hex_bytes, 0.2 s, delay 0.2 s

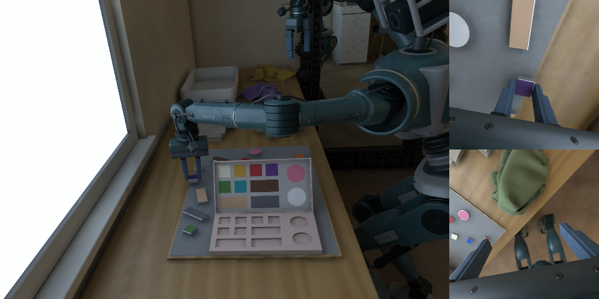R 244 293 1329, 0 100 0, 64 0 77, 110. L -144 565 968, 0 100 -1, -100 0 -7, 27. Base. Camera 605, -4 45 89, 100 8 0

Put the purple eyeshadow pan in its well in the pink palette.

800800800800800800000A2182F7A07FE81A85CC6B800800800
